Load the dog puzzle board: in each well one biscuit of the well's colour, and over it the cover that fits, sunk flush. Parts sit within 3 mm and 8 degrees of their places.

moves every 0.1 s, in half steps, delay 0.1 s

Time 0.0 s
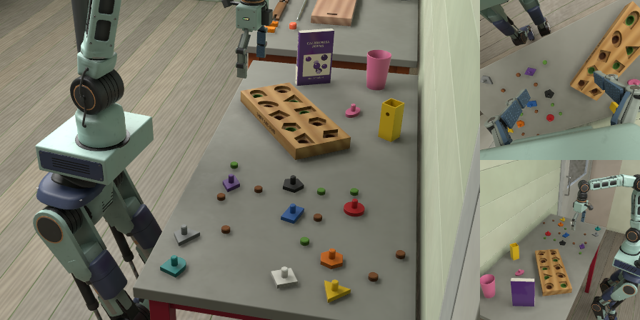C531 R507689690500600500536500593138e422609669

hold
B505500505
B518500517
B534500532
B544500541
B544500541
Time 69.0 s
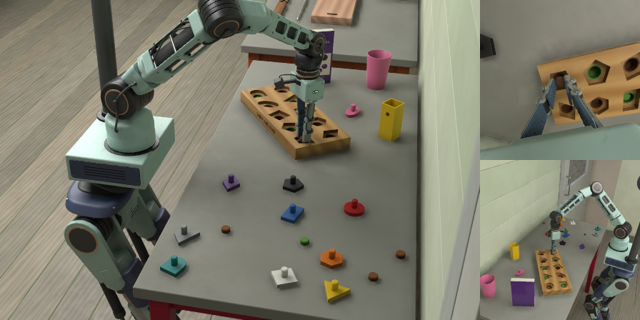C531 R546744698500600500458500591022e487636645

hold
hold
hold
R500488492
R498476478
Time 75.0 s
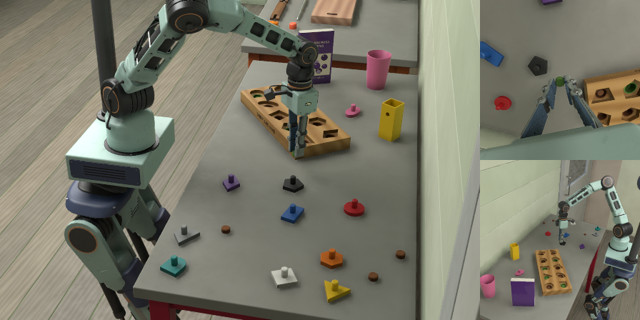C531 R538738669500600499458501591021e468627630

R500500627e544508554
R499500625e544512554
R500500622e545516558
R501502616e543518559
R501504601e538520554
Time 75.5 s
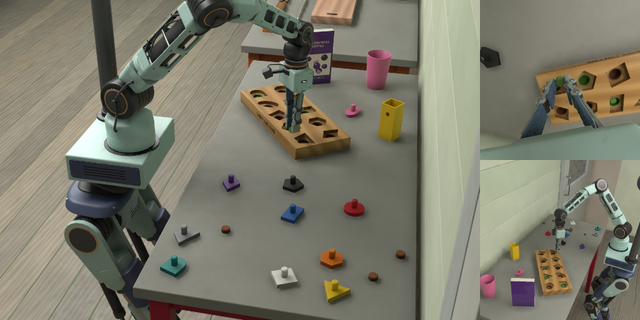C531 R538738703500600499458501591021e480630646

R499512571
R500516539
R500512516
hold
hold
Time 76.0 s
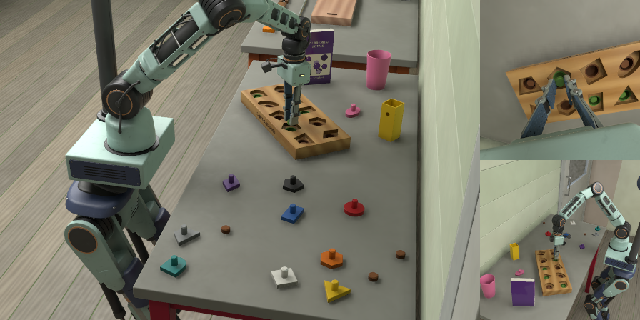C531 R538741717500600500458500591021e487634656

hold
R501506498
R501512498
R499516498
R500514500
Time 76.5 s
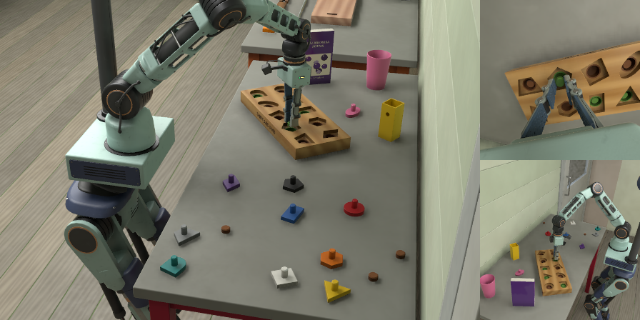C531 R538742717501600500458500591021e487634656

R500510500
hold
R500502500
hold
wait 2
R500500500500500500505
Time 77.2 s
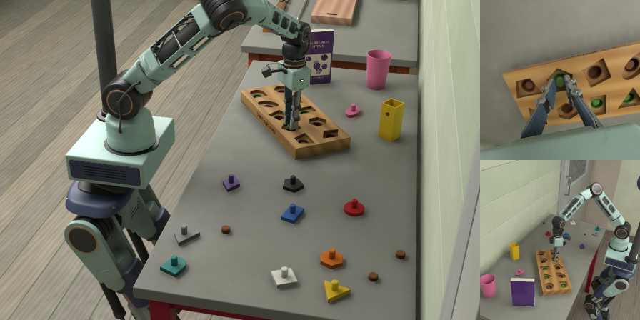C531 R538744717501600500458500591021e488635656

hold
hold
hold
hold
hold
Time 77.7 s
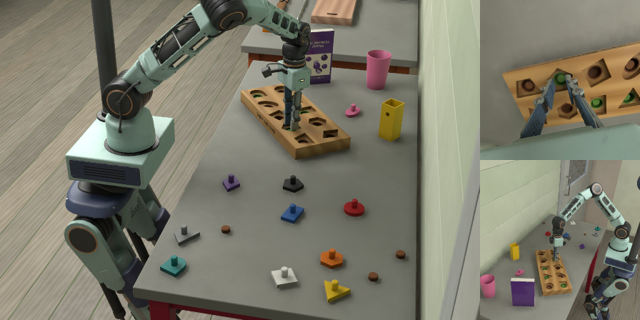C531 R538744717501600500458500591027e488635656

R495486491
R490476478
R477478446
R466486416501500502512e448468448
R459494395e437466438
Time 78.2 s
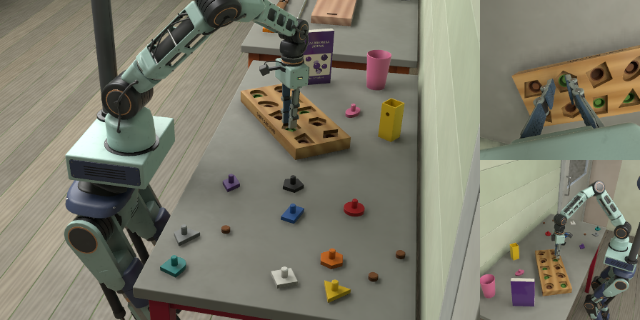C531 R535741711501600500458500591027e483631652

R454500384e428464441
R451500381e422466449
R453500382e421470455
R454502384e423476461
R453502382e423480467
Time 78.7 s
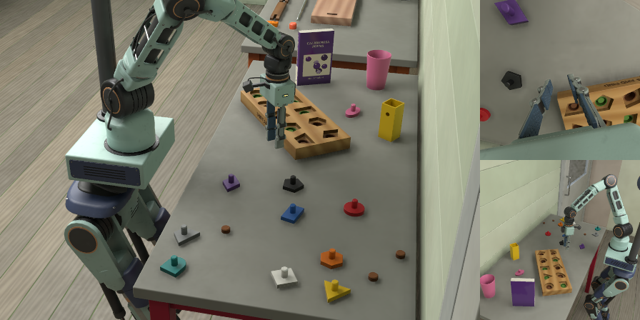C531 R523740680501600501458500591039e463621637

R450500379e422482472
R452500378e425486475
R452502378e430492478
R450500379e432496477
R451500381e435500476
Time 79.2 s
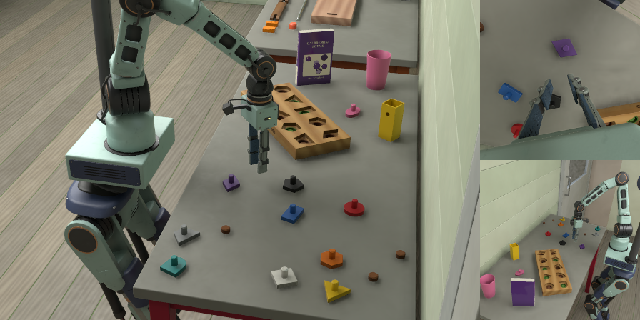C531 R510740648500600501457499590039e441617629

R453500380e442506477
R453500380e446510476
R453500382e449512473
R456502392e457514472
R460506401e465516472
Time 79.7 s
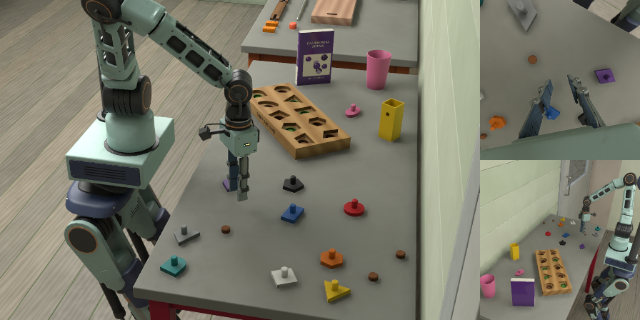C531 R496740615500600501457499590039e425619621

R473512433e482514478
R484514459e493512483
R495510483
hold
hold
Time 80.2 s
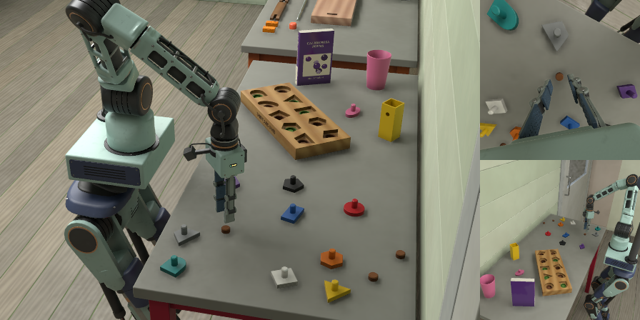C531 R489743598500600501457499590039e419623615

hold
R500512500
R502526501
R502536501498500499500
R500538500
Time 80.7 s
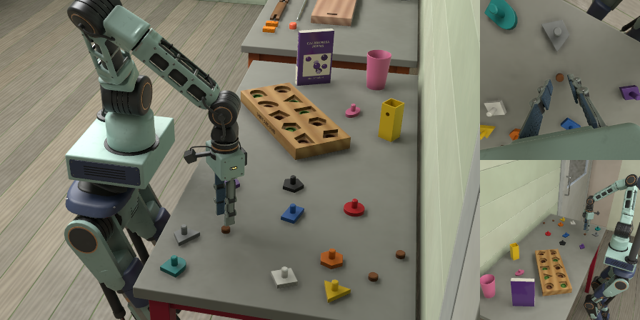C531 R489745598500600500458500591039e420624614

R500530500
R502520499
R500508500
R500504500
R500502500
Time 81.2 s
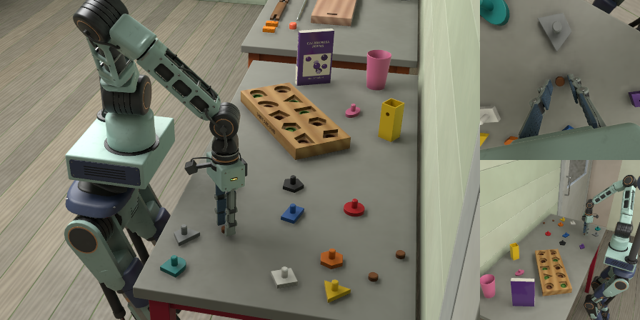C531 R490752598500600499458501591039e423626611

hold
hold
R500498500500500500481
hold
R500500500
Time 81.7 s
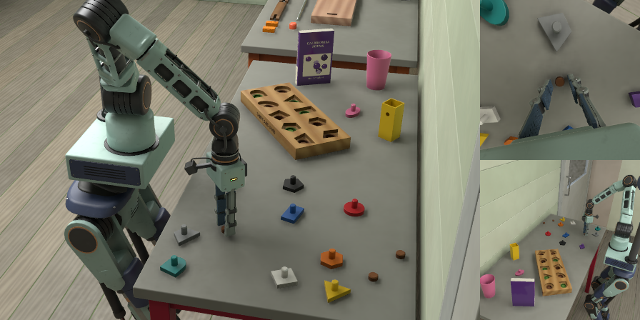C531 R490753598500600499458501591035e423626611

hold
hold
hold
R500484500
R501464504
R505440519e480478534
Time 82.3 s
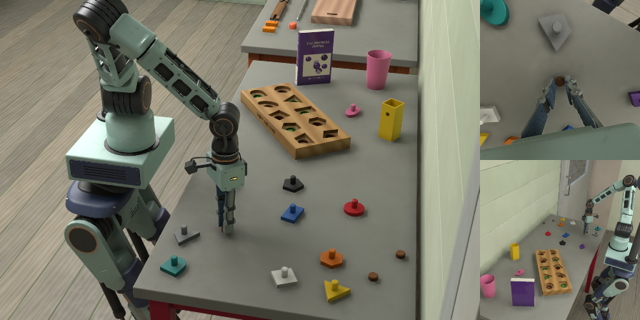C531 R490751598500600499458501591021e423625612

R511428540500498500500
R521446575500496500500
R529476606502494501500
R535494619502492501500
R536500623502492499500e541484530
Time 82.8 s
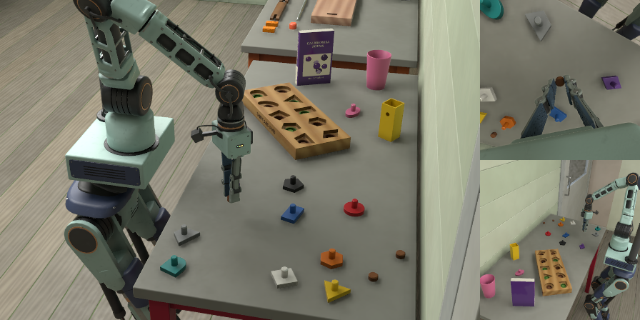C531 R494738614501600499455501589021e422617625

R534502623502492499500e544490525
R533500620502492499500e546494525
R536500623502492499500
R535500621502492499500
R536500623502490499500
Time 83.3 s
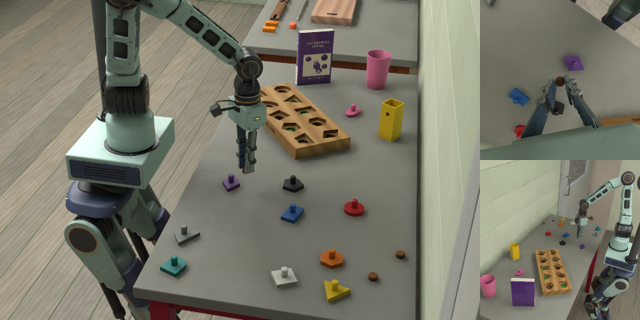C531 R504737647500600499449502586021e435614634

R535500621502490499500
R535500621502490499500e574516511
R535500621502490499500
R536500617502492499500
R536500623502492499500
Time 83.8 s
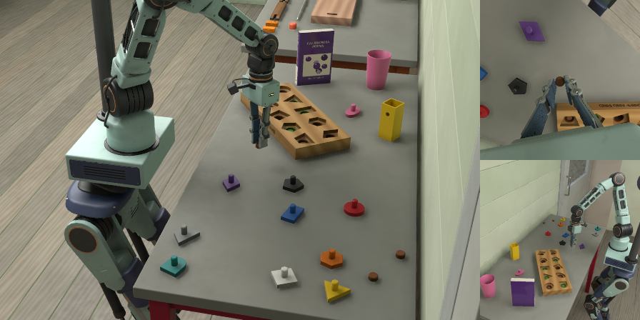C531 R513737677500600499442501581021e455617640

R535500621502490499500e580532536
R535500619502490499500e580536540
R534500617502492499500e574538550
R533500620502494499500e568540560
R531502614501494498500e559540565
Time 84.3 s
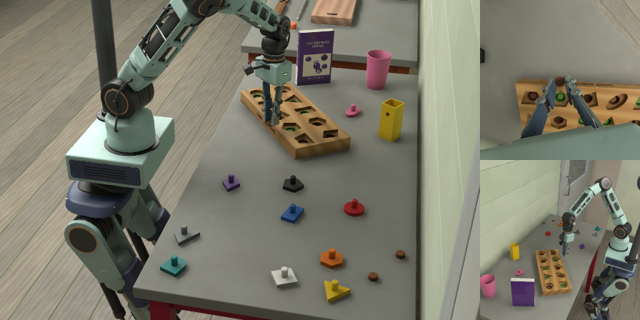C531 R523737713500600499435500576021e477626652

R529506598501494498500
R520512567
R511516539
R504512515
R501504504
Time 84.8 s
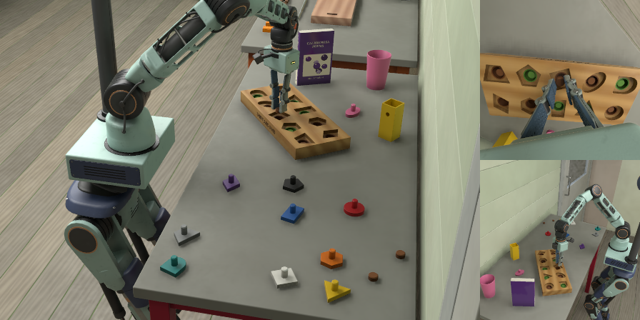C531 R530740736500600499432501574021e490635667

hold
R499498498502498499500
hold
R500500500
R501502502
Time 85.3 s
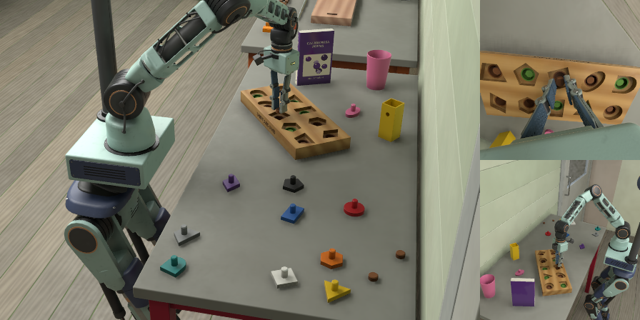C531 R530740736500600500432500573021e490635666

R500510500
R502516499
R500522500500502500500
R500524500
R500520500
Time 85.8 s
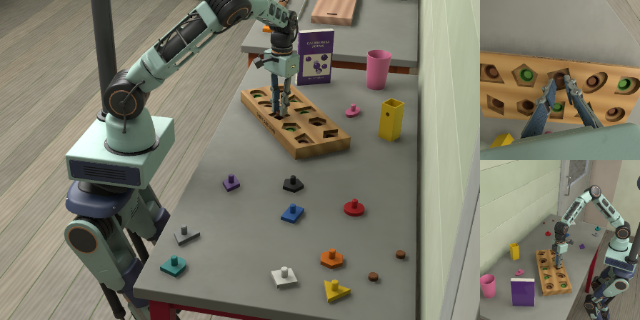C531 R530744736500600500432500573021e491636667

R500512500
R500508500
hold
R500502500
hold
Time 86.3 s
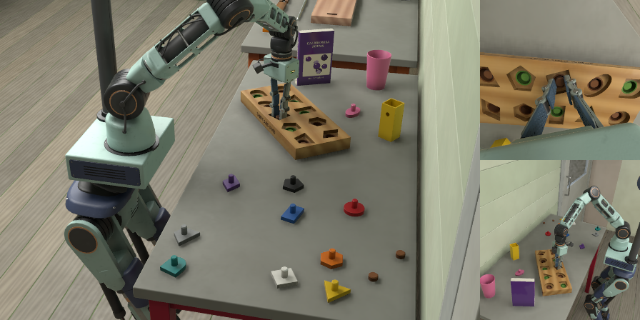C531 R530747737500600500432500574021e492638668

hold
hold
R500500500500500500505
hold
hold
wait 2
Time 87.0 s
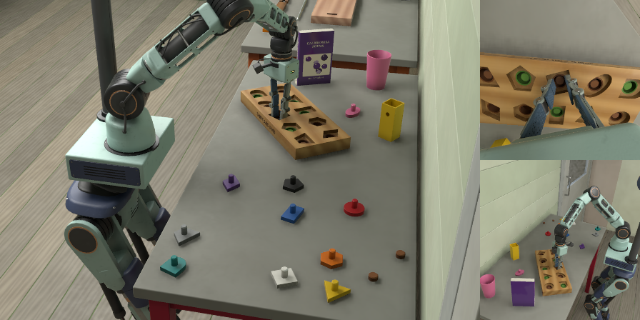C531 R530747737500600500432500574026e492638668

hold
R501484496
R505470488
R516464458499504498500
R528472428499508498512e480480451
R538484404499512496500e480484441
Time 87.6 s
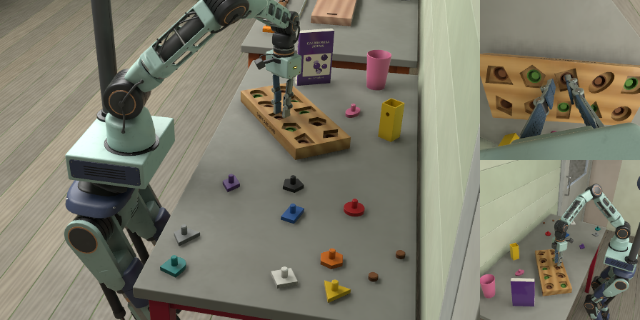C531 R532741730501600500434501575027e489635665

R541498391499516496500
R542502389499518496500
R543500386498518494500
R545500384498520494500
R543502386500520494500e480498451
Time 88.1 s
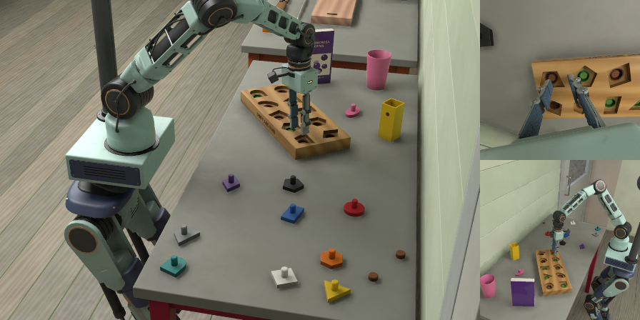C531 R544740700506600499446504584038e482631649

R544502388500520494500e483500453
R543500386498522492500e483500459
R543500386500522492500
R544502388500522492500
R545502384500524492500
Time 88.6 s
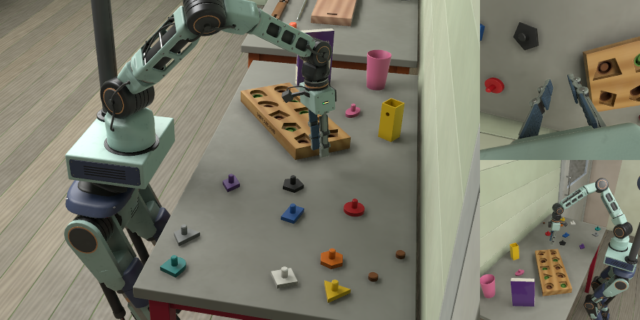C531 R556740669512599498465506593038e477631637

R543500386500524492500
R542500389502522491500
R545500384502522491500e498524457
R543500386502522491500e503528458
R544500388502522491500e504530464
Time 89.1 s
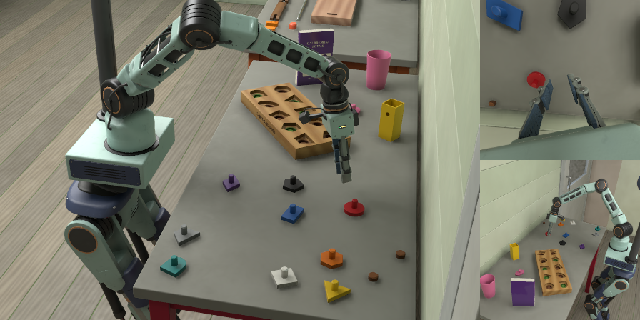C531 R568741637518598496487506599038e476635626

R544500388502522491500e507534465
R545502386502522491500
R543500386502520493500
R543500386502518493500
R545500386502516491500
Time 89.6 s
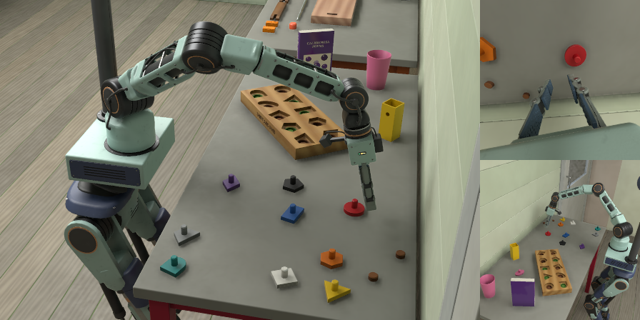C531 R579741605523597495507503600038e479645616

R544502388502516491500
R542502395500514494500
R538506411501512496500
R528510436501508496500
R516514460499504496500
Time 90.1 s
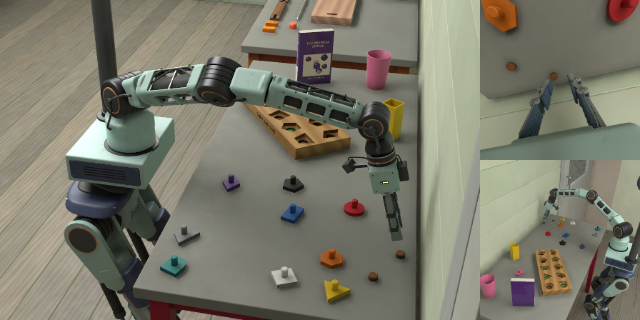C531 R590742577527596494520500598038e487664611

R507508481
hold
hold
hold
R502514499
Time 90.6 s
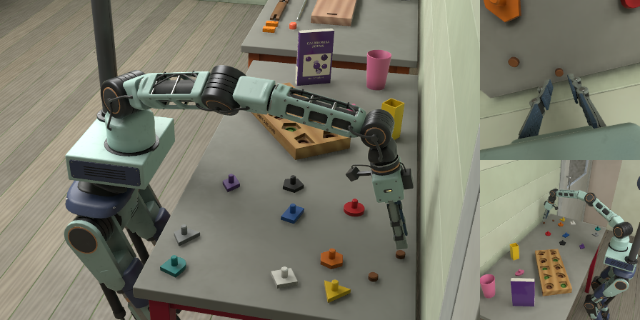C531 R591743574528596494521500598038e490669611

R502528501
R502536501
R501536502
R500528500
R500518500
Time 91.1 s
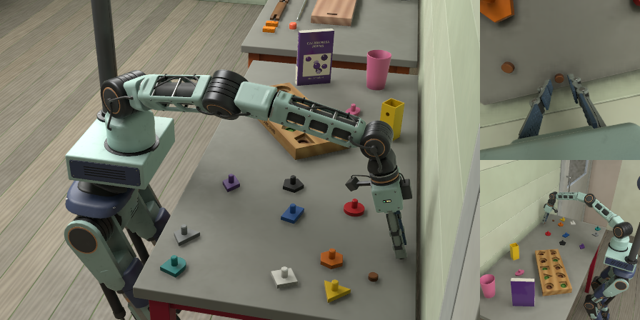C531 R591751574528596494521500598038e490671610

R500510500
R500506500e496506493
R500502500500502500500
hold
hold
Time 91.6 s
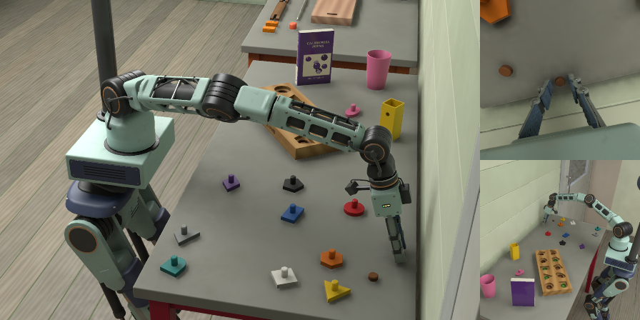C531 R591753574528596493522500598038e490673609

R500500500500500500481
hold
R500500500
hold
hold
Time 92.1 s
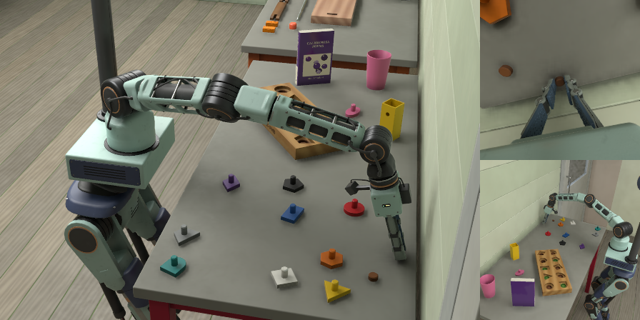C531 R591753574528596493522500598022e490673609

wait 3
R500484500
R499466502
R497440513
R493430533
R488442568
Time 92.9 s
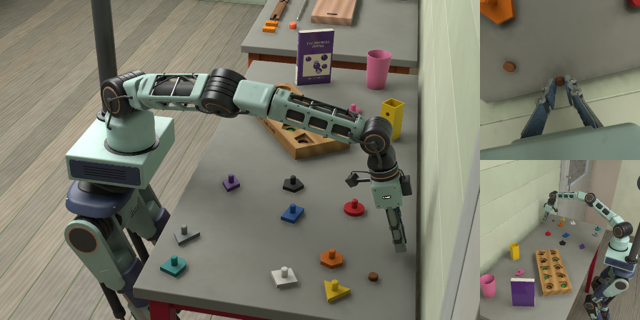C531 R591746575528596493522500598021e489669610

R480468599
R476488615500498500500
R474498617e474438528
R474502617e482448532
R475502619e488452539
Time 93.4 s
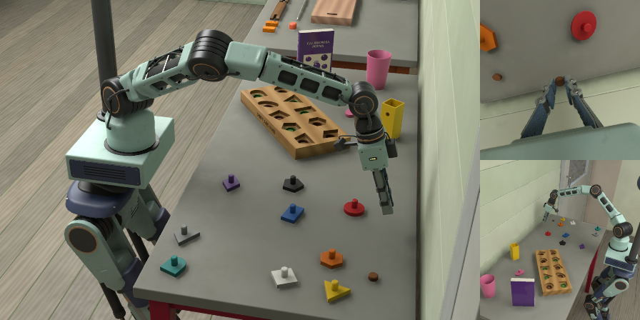C531 R586738601529595493521501598021e481648616

R476500617e493458541
R475500619
R475500619501498502500
R476500617
R477502614
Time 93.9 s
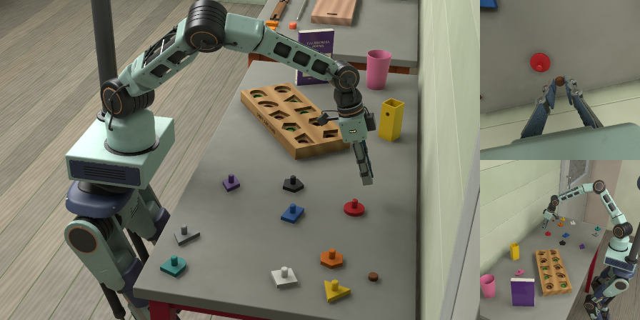C531 R579738634529595493521501598021e479636629

R477500618e503480547
R475500619
R476500617502498501500
R477500618
R476500617
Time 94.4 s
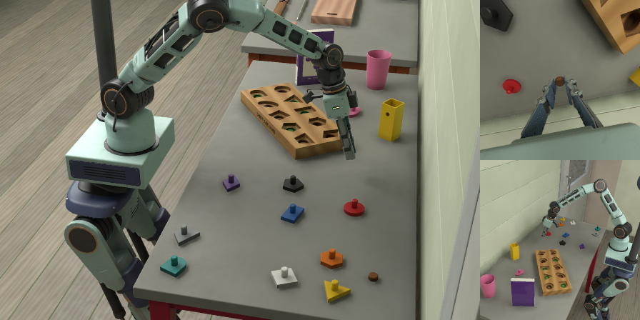C531 R573738666529596494520501598021e480630643

R476500617
R476502617e512500551
R479504605500498500500e514504544
R481506590e514506542
R486512564e512508530
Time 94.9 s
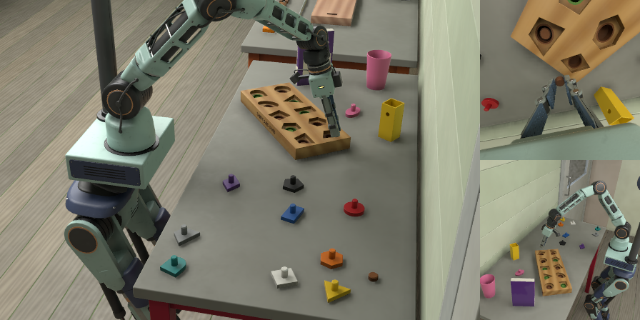C531 R567738697529596494519501598021e483629658

R493516535
R499512513
R501504504
R500500500
hold
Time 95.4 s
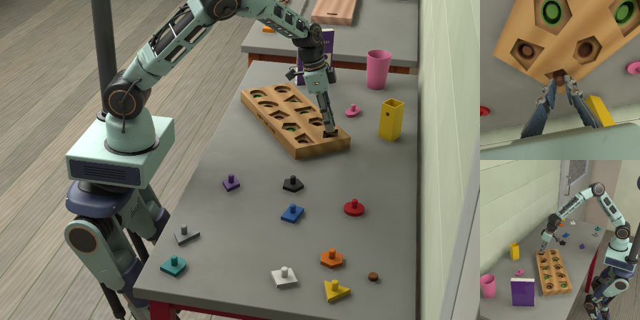C531 R565741707529596494519500598021e485631663

hold
R500504500
R500510500
R500512500
R500510500
R500508500502500499500
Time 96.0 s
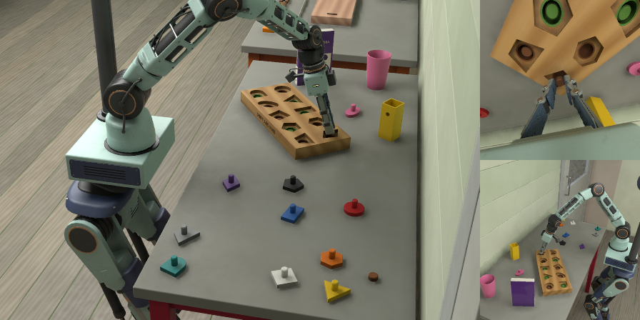C531 R565743707529596494519500598021e486631663

hold
hold
R500500500
hold
hold
R500500500500500500505
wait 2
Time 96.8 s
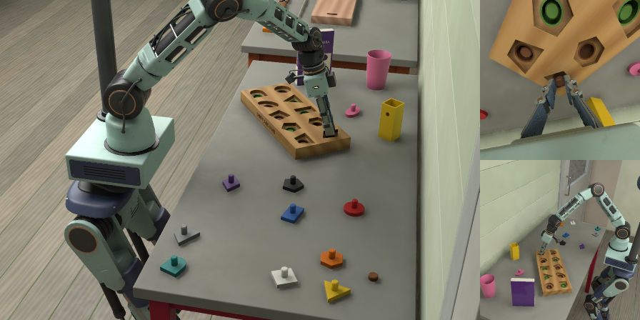C531 R565744707529596495519499598022e486632663

hold
hold
hold
R501498504505500503500
R505494509511498509535
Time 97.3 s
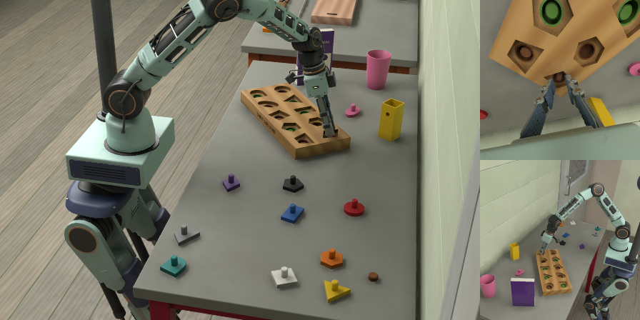C531 R565744707529596495519499598027e486631663

R508492514521498515500
R510490520528496519500
R510492522531496521500
R512494522531496521500
R509496516525496516500
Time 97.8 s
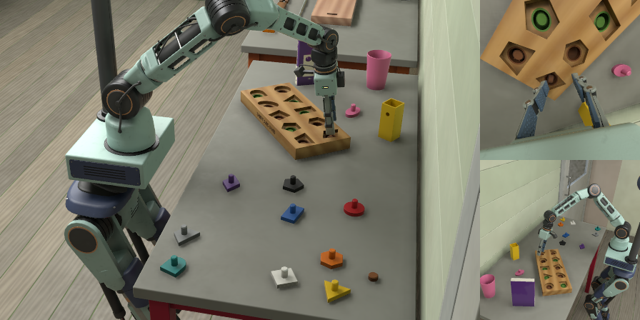C531 R567741711515598515518482597062e491638653

R505500511515498510500
R502512508508500506500
R501524502
R500522500
R500514500
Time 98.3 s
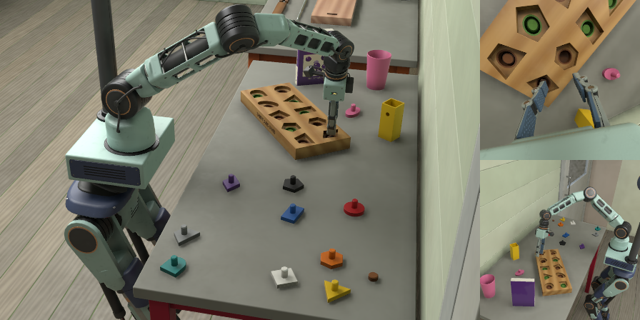C531 R569744714505596528518471594062e497646648

R500516500
R500514500
hold
R499504502
R497504505
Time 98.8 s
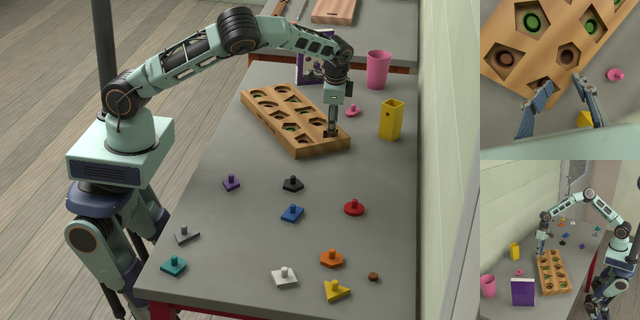C531 R569746714506596528518471594059e497647648

R495502505
R495502505
R495502505
R495492505
R495480505
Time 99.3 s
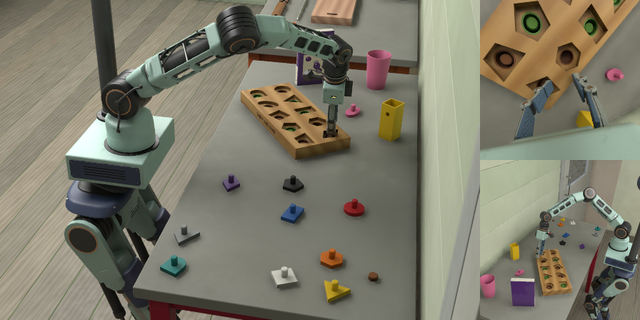C531 R568746714506596528518472594059e497647648

R499464502e490490494
R502452499
R501460498
R500476500
R500490500
